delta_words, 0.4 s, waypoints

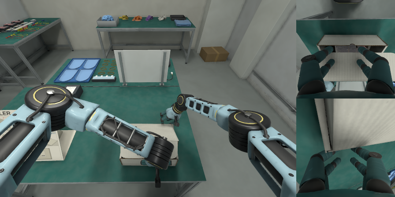R 109 665 460, -36 93 8, -93 -36 -3, 23, tips 18 -19 131, 19 20 131, -19 20 131, -19 -20 131. L 31 569 204, 0 96 28, -100 0 1, 58, tips 18 37 131, 19 -37 131, -19 -37 131, -19 37 131. Base. Head 0 45. Camera 748, 0 71 71, 100 0 0

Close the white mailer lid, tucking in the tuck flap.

R right 1 down 1 away 1 open 1t501500500i500500500r500500500 L down 16 away 11 tipaway 0t500501499i500499500m500499500r500499500 B500500500 E501500
